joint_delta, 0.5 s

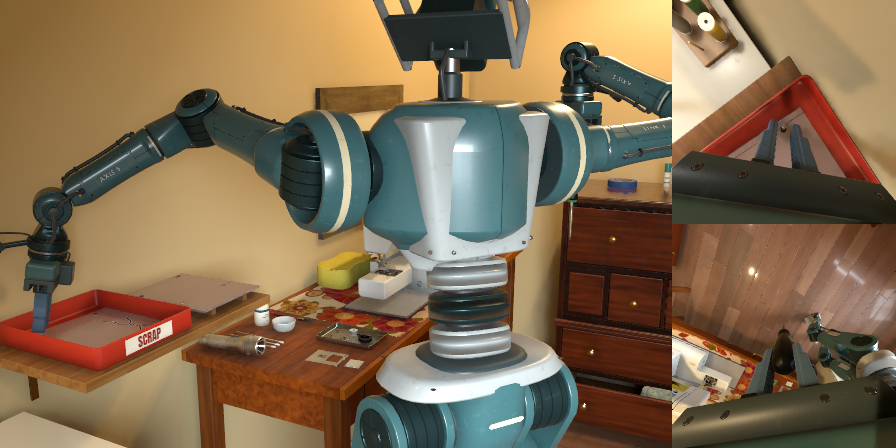R joints 79 111 -45 124 -66 115 -57, 212 -450 1205, 0 0 -100, -97 24 0, 25. L joints 105 11 119 85 -108 -50 -12, 388 606 968, 4 18 -98, 97 -25 0, 19. Torso joints 470. Base. Camera -865 632 1382, 88 -42 -21, -44 -90 -2

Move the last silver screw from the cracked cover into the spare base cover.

R500501500500500500499475 L479507504482508502527500 B500500500
